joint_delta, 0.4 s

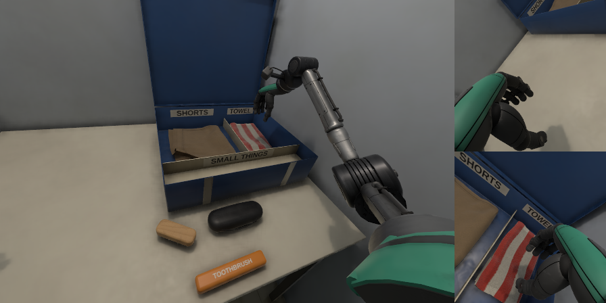R joints 71 52 -17 72 50 -85 2, 648 -489 172, 1 1 -100, 99 -12 0, 47, tips 15 16 125, 21 78 125, 4 78 126, -12 78 122, -28 81 109. L joints 32 41 4 129 62 -92 -2, 492 227 133, 11 -6 -99, -82 56 -13, 62, tips 15 -8 124, 21 -85 126, 4 -86 125, -13 -86 122, -28 -88 109. Torso joints 144. Base. Head -30 24. Camera 196 -46 434, 66 -46 -60, -48 -87 13

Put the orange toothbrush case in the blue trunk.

R503506494521504487516500t500500500i500500500m500500500r500500500l500500500 L500500500500500500500501t500501500i500500500m500500500r500501500l500500500 B500500500
